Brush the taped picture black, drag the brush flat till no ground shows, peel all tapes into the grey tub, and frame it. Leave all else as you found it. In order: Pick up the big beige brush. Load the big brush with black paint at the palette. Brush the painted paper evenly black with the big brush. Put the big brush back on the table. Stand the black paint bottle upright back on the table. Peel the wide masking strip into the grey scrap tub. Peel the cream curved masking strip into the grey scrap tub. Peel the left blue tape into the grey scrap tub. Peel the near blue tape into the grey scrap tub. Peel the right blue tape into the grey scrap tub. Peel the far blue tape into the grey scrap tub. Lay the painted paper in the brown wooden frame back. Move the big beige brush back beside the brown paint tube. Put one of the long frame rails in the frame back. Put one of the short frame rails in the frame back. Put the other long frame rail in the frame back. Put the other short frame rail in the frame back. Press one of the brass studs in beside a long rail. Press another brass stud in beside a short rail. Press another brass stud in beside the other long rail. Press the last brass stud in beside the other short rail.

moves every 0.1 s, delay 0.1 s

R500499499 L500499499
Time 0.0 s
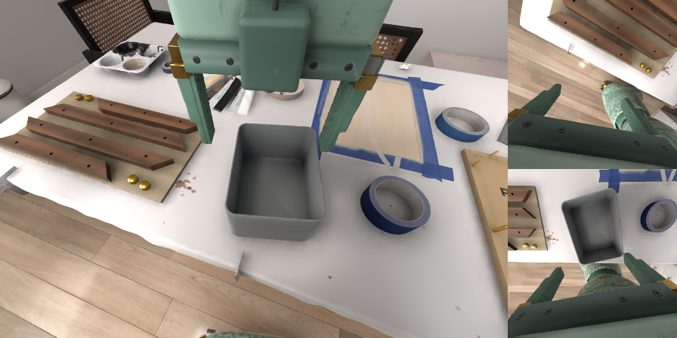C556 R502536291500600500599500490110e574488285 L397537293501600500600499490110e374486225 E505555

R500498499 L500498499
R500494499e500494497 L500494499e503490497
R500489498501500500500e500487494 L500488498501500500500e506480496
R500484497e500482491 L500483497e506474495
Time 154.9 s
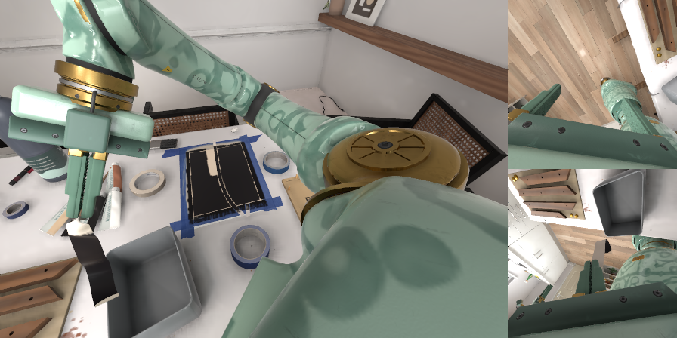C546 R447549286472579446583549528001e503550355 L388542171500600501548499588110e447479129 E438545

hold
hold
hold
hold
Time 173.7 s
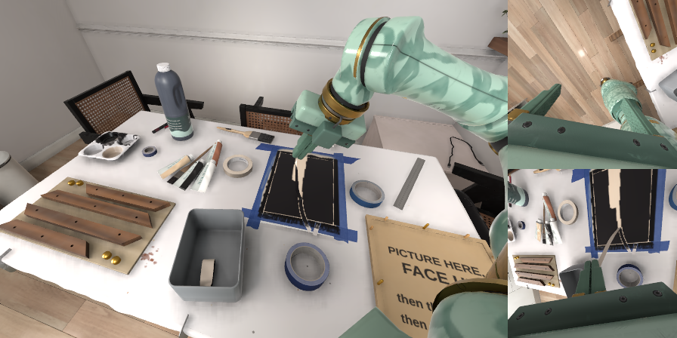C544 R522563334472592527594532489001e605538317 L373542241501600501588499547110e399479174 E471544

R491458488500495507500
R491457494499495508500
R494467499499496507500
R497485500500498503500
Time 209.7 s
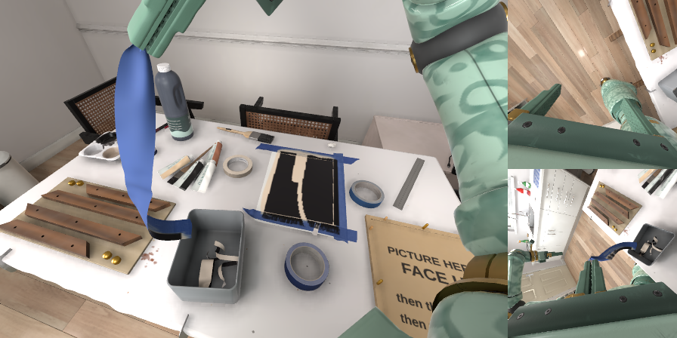C544 R477506301429570493559564549001e566512331 L373542241501600501588499547110e399479174 E471544

hold
hold
hold
hold
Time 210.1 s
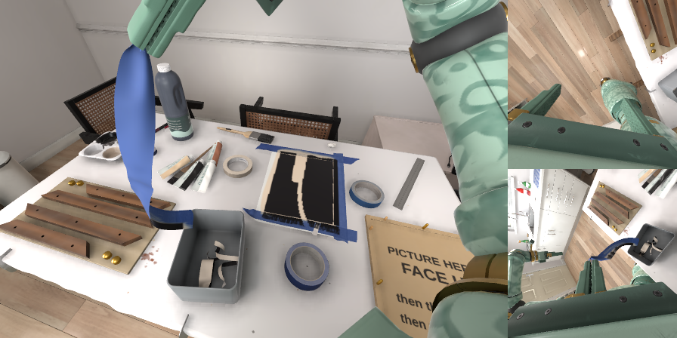C544 R477506300429570493559564549001e566512331 L373542241501600501588499547110e399479174 E471544

hold
hold
hold
hold
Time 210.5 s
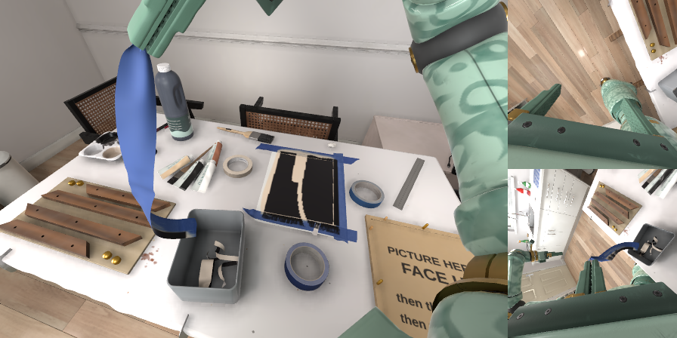C544 R477506300429570493559564549001e566512331 L373542241501600501588499547110e399479174 E471544

hold
hold
hold
hold
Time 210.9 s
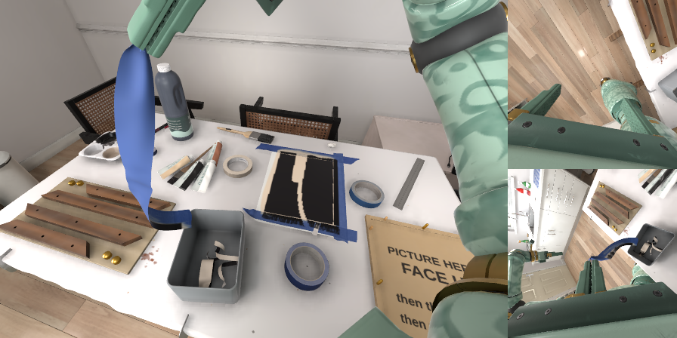C544 R477506300429570493559564549001e566512331 L373542241501600501588499547110e399479174 E471544

hold
hold
hold
hold
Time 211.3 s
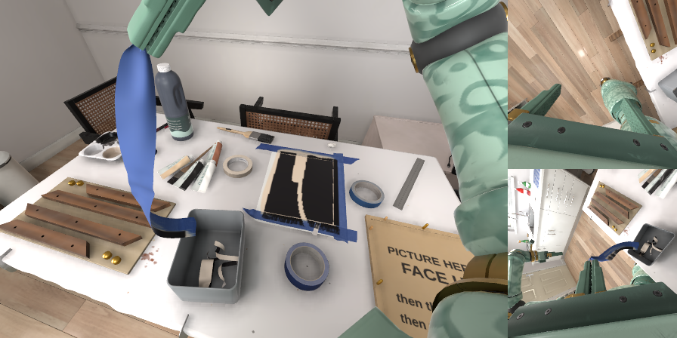C544 R477506300429570493559564549001e566512331 L373542241501600501588499547110e399479174 E471544

hold
hold
hold
hold
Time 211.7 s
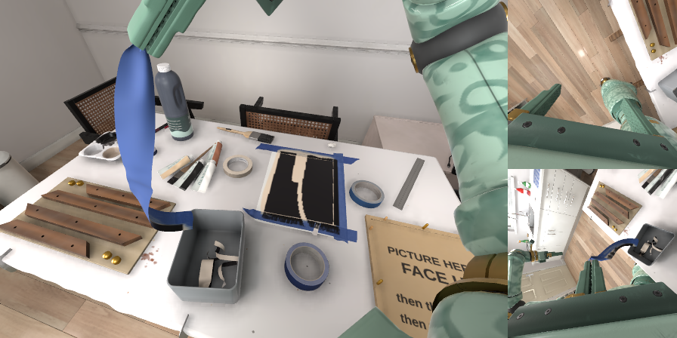C544 R477506300429570493559564549001e566512331 L373542241501600501588499547110e399479174 E471544

hold
hold
hold
hold
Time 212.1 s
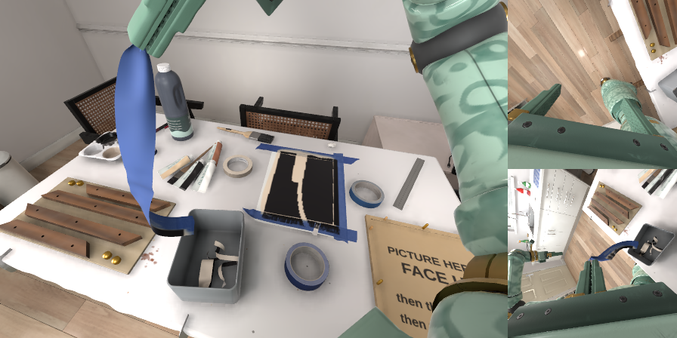C544 R477506300429570493559564549001e566512331 L373542241501600501588499547110e399479174 E471544

R520508504
R538519508500500499500
R532534506500500497500
R514546503499500494500e517526500
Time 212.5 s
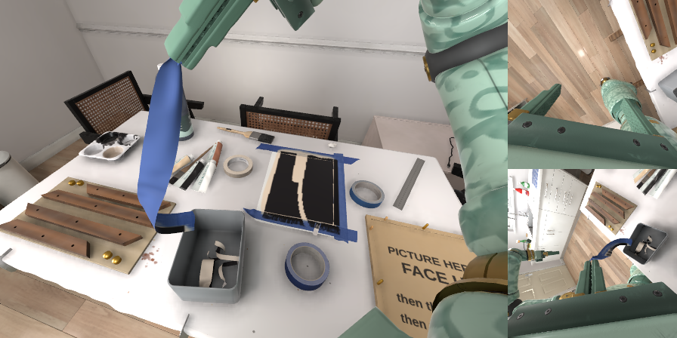C544 R485510302429570493559564549001e575516330 L373542241501600501588499547110e399479174 E471544

R501552501499500492500e506526503
R497553499499500492500e501523503
R497553499499500492500e498524504
R496552499499500492500
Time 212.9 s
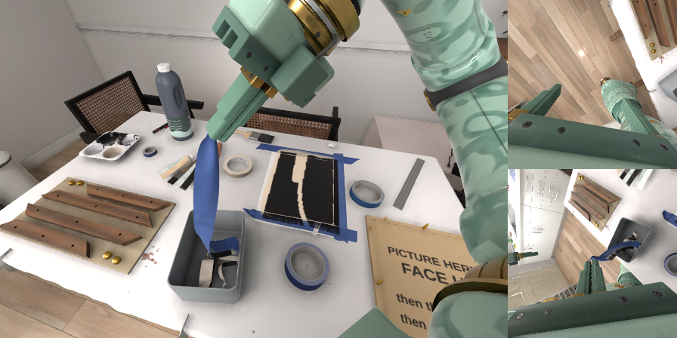C544 R487536303438578492566558548001e579530331 L373542241501600501588499547110e399479174 E471544

R493552499500500489500
R492552499501500486500
R493547499502501484500
R494542500502501483500
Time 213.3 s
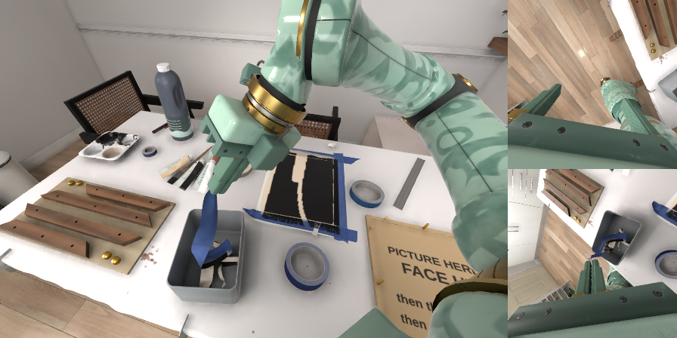C544 R484559302453588492576545548001e571536334 L373542241501600501588499547110e399479174 E471544

R494537501503501482500
R494535501503501482500e464500504
R494534501503501482500e463502502
R494536501503501483500e463503500
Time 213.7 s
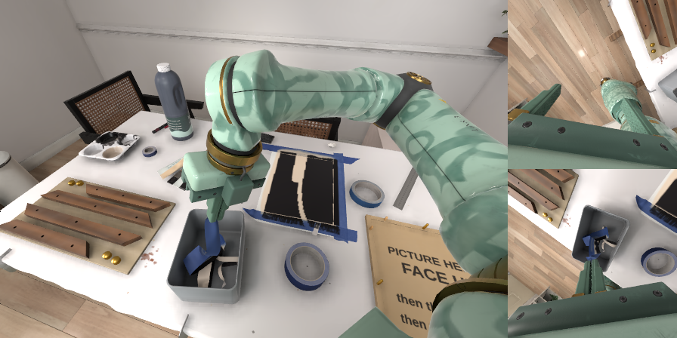C544 R482576303479598496586521547002e555536336 L373542241501600501588499547110e399479174 E471544

R492541500503501485500e467510499
R491546500502501488500e469519496
R491549499502500493500e479529495
R492547498501500498539e489534494
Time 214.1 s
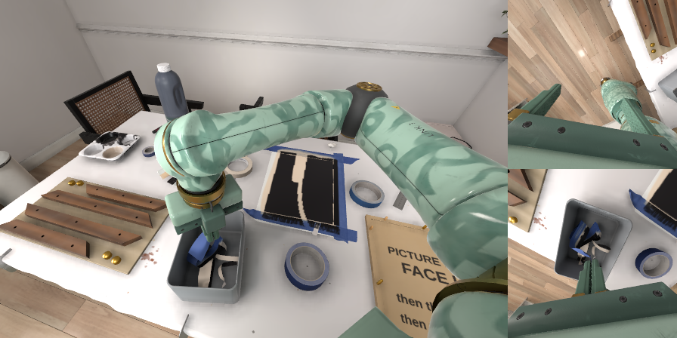C544 R479593303499600499588502547002e544541335 L373542241501600501588499547110e399479174 E471544

R495528498e497523496
R499508499
hold
hold
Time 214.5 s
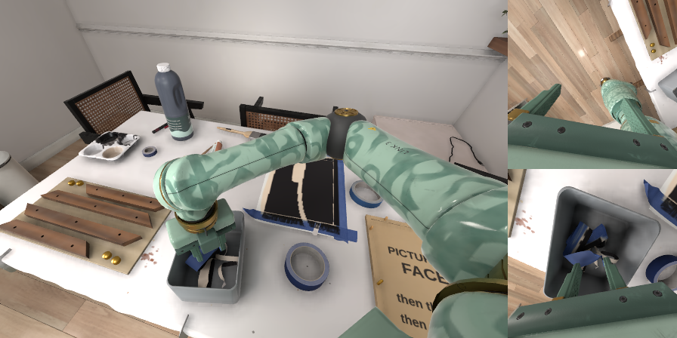C544 R476606302501600500588499547041e541550333 L373542241501600501588499547110e399479174 E471544

R500500500
R500495500
R500470499
R500438500
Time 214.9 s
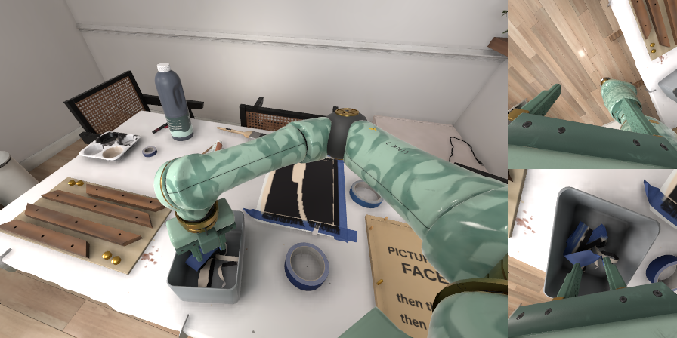C544 R476605302501600500588500547041e541550333 L373542241501600501588499547110e399479174 E471544

R500395500e498419500
R500369499e502402490
R501411496
R501468496
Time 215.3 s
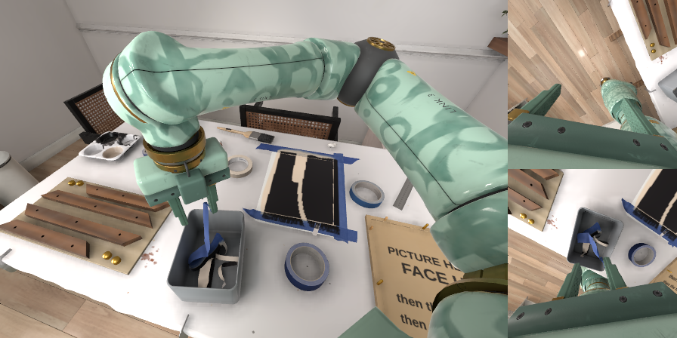C544 R476564303500600500589500546041e541517333 L373542241501600501588499547110e399479174 E471544

R500496500
hold
hold
hold
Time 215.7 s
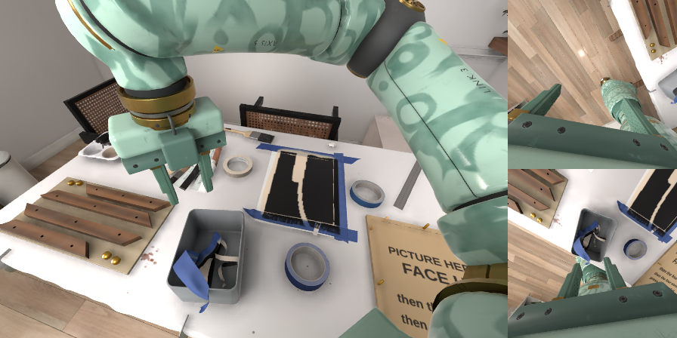C544 R476556302501600500588500547041e541511331 L373542241501600501588499547110e399479174 E471544

hold
R501517488498506499497
R502534476496512499500
R503539472496514499500e491522504
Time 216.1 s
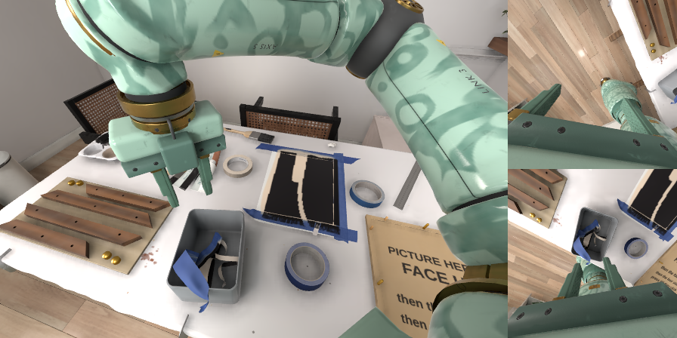C544 R476559300501600498590500543038e540512331 L373542241501600501588499547110e399479174 E471544

R503539471496514499500e489524503
R503539471495514499500e489524502
R503539472495514499497e489525501
R502539473496514499500e488527500
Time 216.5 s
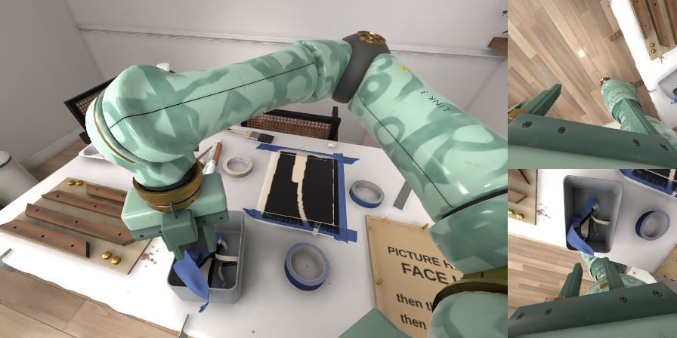C544 R477577288502600492597500523038e536522333 L373542241501600501588499547110e399479174 E471544

R502539476496512499500
R502535485497507499500
R501530493499503500500
R500529498
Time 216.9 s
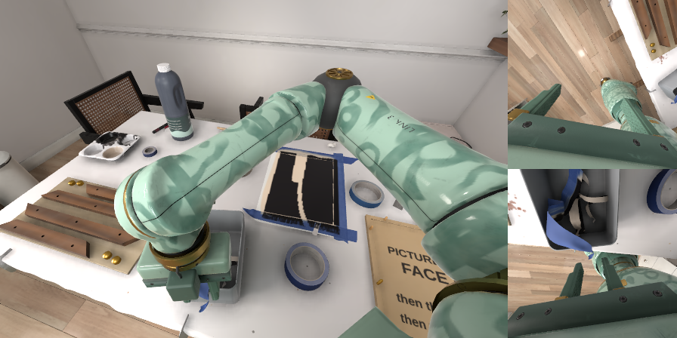C544 R478594278502599486600499506035e531534333 L373542241501600501588499547110e399479174 E471544

R500527500e502525499
R500516500
hold
hold
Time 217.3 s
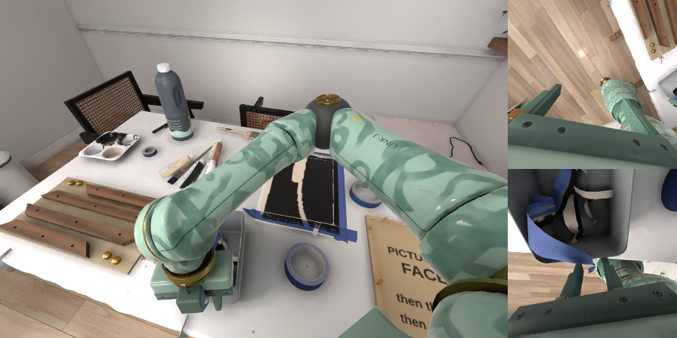C544 R478605277502599486600499505035e531543332 L372542241501600501588499547110e399479174 E471544

R501499500500500500466
hold
hold
hold
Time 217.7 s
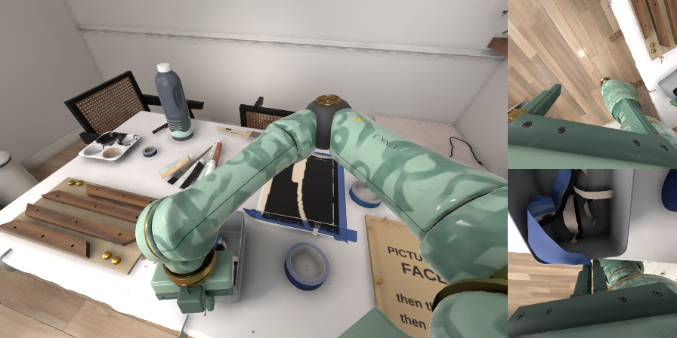C544 R478605277502599486600499505002e532543332 L372542241501600501588499547110e399479174 E471544

hold
hold
hold
hold
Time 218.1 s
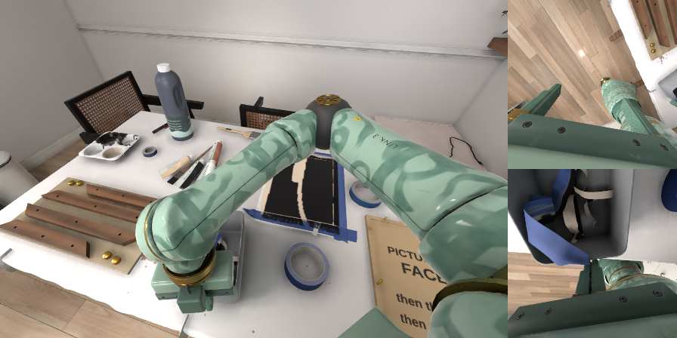C544 R478605277501599486600499505002e532543332 L373542241501600501588499547110e399479174 E471544

R500484502
R501470505501498500500
R503475511503492501500
R506488517504487501500
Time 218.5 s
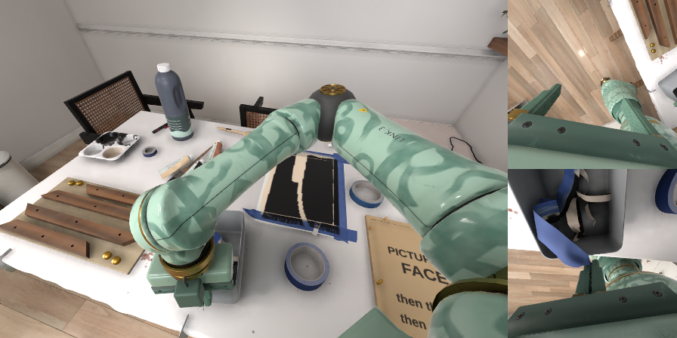C544 R478598278501599486600500506002e532538333 L373542241501600501588499547110e399479174 E471544

R507496519505484501500
R506500519506483501500e510504503
R505505519506483502500
R505510518505483502500
